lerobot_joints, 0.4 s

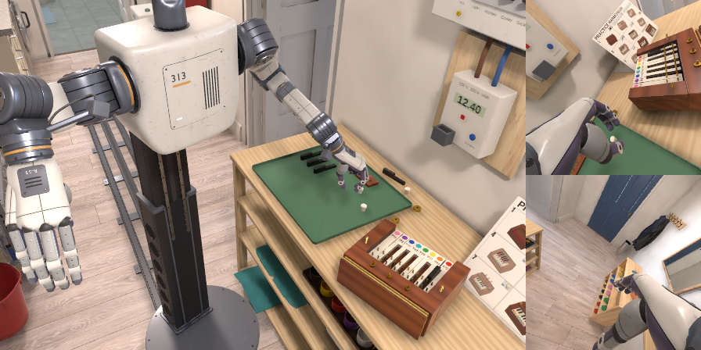R joints 116 95 -83 132 -101 94 -127, 390 -410 577, 0 0 -100, 94 -34 0, 96, tips 15 -12 123, 21 106 124, 4 106 125, -13 107 122, -28 104 102. L joints -45 37 13 130 1 -65 64, 296 421 188, 1 1 -100, -76 -65 -2, 25, tips 15 -27 124, 24 -67 125, 6 -67 126, -10 -40 66, -21 -39 59. Torso joints 912. Base. Camera 905 -492 1056, -59 53 -61, 66 75 0
{"right_j1.pos": 115.7, "right_j2.pos": 95.0, "right_j3.pos": -83.3, "right_j4.pos": 131.9, "right_j5.pos": -100.7, "right_j6.pos": 94.4, "right_j7.pos": -127.0, "right_grip.pos": 100, "right_thumb_x.pos": 15.0, "right_thumb_y.pos": -12.1, "right_thumb_z.pos": 123.1, "right_index_x.pos": 21.1, "right_index_y.pos": 105.7, "right_index_z.pos": 124.2, "right_middle_x.pos": 4.0, "right_middle_y.pos": 106.3, "right_middle_z.pos": 125.3, "right_ring_x.pos": -12.5, "right_ring_y.pos": 106.7, "right_ring_z.pos": 121.6, "right_little_x.pos": -28.1, "right_little_y.pos": 104.4, "right_little_z.pos": 102.2, "left_j1.pos": -44.6, "left_j2.pos": 36.8, "left_j3.pos": 12.6, "left_j4.pos": 129.8, "left_j5.pos": 1.4, "left_j6.pos": -64.7, "left_j7.pos": 63.9, "left_grip.pos": 26, "left_thumb_x.pos": 15.2, "left_thumb_y.pos": -26.8, "left_thumb_z.pos": 124.3, "left_index_x.pos": 23.7, "left_index_y.pos": -67.0, "left_index_z.pos": 125.2, "left_middle_x.pos": 5.9, "left_middle_y.pos": -66.7, "left_middle_z.pos": 125.6, "left_ring_x.pos": -9.7, "left_ring_y.pos": -40.0, "left_ring_z.pos": 65.8, "left_little_x.pos": -21.4, "left_little_y.pos": -39.0, "left_little_z.pos": 59.3, "t1.pos": 912.2, "forward.pos": 0.0, "left.pos": 0.0, "turn_left.pos": 0.0}

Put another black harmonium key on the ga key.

{"right_j1.pos": 115.6, "right_j2.pos": 95.0, "right_j3.pos": -83.3, "right_j4.pos": 131.9, "right_j5.pos": -100.8, "right_j6.pos": 94.4, "right_j7.pos": -126.9, "right_grip.pos": 100, "right_thumb_x.pos": 14.9, "right_thumb_y.pos": -12.0, "right_thumb_z.pos": 123.1, "right_index_x.pos": 21.1, "right_index_y.pos": 105.6, "right_index_z.pos": 124.2, "right_middle_x.pos": 3.9, "right_middle_y.pos": 106.3, "right_middle_z.pos": 125.3, "right_ring_x.pos": -12.6, "right_ring_y.pos": 106.7, "right_ring_z.pos": 121.6, "right_little_x.pos": -28.2, "right_little_y.pos": 104.3, "right_little_z.pos": 102.2, "left_j1.pos": -46.8, "left_j2.pos": 21.8, "left_j3.pos": 19.0, "left_j4.pos": 125.0, "left_j5.pos": -8.5, "left_j6.pos": -71.1, "left_j7.pos": 77.9, "left_grip.pos": 26, "left_thumb_x.pos": 15.3, "left_thumb_y.pos": -26.7, "left_thumb_z.pos": 124.3, "left_index_x.pos": 23.7, "left_index_y.pos": -66.5, "left_index_z.pos": 125.9, "left_middle_x.pos": 5.8, "left_middle_y.pos": -66.8, "left_middle_z.pos": 125.6, "left_ring_x.pos": -9.7, "left_ring_y.pos": -39.9, "left_ring_z.pos": 65.5, "left_little_x.pos": -21.3, "left_little_y.pos": -39.0, "left_little_z.pos": 59.4, "t1.pos": 912.2, "forward.pos": 0.0, "left.pos": 0.0, "turn_left.pos": 0.0}
